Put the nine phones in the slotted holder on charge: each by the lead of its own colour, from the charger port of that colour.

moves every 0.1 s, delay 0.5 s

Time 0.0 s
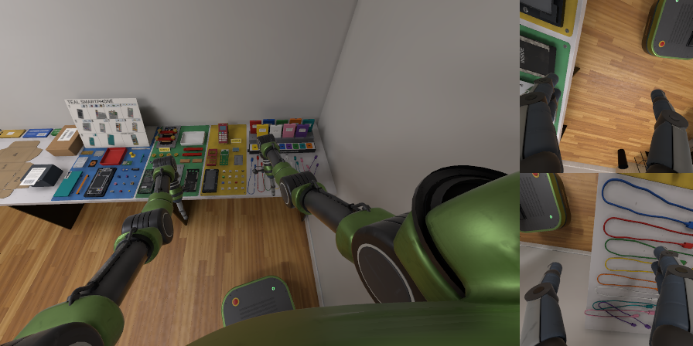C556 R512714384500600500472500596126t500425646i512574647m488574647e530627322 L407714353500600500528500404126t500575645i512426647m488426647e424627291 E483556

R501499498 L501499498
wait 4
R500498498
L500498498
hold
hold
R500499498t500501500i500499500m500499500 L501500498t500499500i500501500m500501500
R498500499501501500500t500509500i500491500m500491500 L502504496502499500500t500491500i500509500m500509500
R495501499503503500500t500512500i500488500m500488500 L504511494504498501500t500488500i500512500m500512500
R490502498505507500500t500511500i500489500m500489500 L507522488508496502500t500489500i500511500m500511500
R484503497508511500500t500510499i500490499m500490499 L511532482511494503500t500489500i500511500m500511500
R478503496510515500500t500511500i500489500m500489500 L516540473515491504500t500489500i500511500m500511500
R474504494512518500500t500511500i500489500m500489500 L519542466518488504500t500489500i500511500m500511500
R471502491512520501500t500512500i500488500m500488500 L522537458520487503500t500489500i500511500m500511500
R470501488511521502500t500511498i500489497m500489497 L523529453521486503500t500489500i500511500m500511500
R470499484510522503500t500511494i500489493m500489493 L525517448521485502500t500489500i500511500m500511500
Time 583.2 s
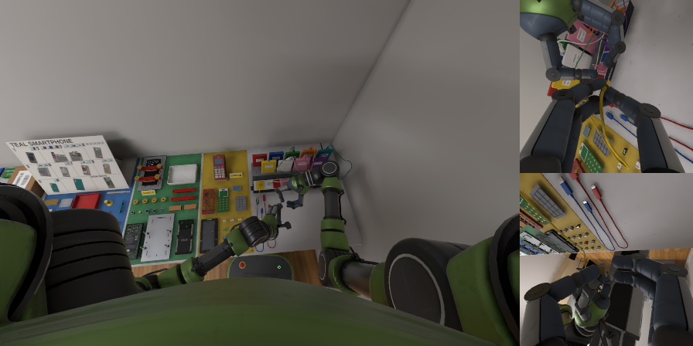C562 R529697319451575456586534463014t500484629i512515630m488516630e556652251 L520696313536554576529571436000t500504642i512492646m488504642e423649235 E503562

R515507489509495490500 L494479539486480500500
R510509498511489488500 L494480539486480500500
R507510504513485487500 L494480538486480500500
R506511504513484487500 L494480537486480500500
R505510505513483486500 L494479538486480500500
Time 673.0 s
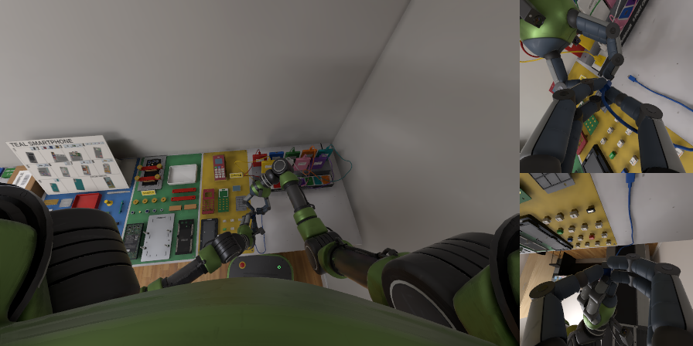C562 R495705312479573435598514485009t500486629i512511629m488514631e549650265 L492702307520553582547569445000t500506643i512492647m488505642e405639221 E503562

R501499501
R502498505
R503497507
hold
hold
hold
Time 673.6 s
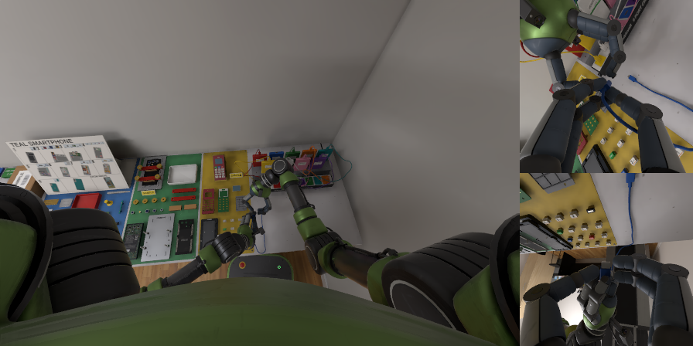C562 R495705312479573435598514485017t500482629i512516630m488517630e549650265 L492702307520553582547569445000t500506643i512492647m488505642e405639221 E503562

hold
R502499503
R503498507t500503499i500499500m500498500
R505498512503498500500t500502500i500498500
R506500514506497499500t500502499i500499500
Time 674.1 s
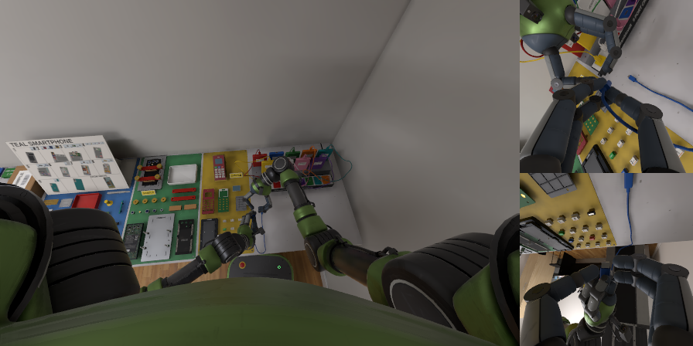C562 R495705314479573435598514485017t500482630i512516630m488517630e548650267 L492702307520553582547569445000t500506643i512492647m488505642e405639221 E503562

R506504513512494499500t500500501m500500501
R506508510516492498500t500501500i500499500m500499500
R505511506519491498500
R505513503521490497500
R505514503522489498500
R505515502522489498500
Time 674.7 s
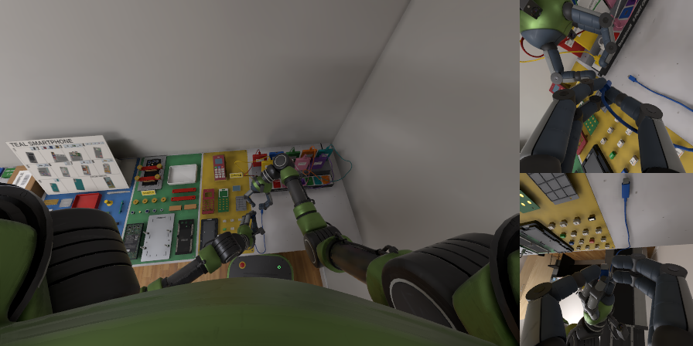C562 R497705318481576438598514488014t500484629i512515630m488515631e548649269 L492702307520553582547569445000t500506643i512492647m488505642e405639221 E503562

R505515503522489498500
R504515502522489498500
R505515502522489497500
R505516502522489497500
R505517502521490498500
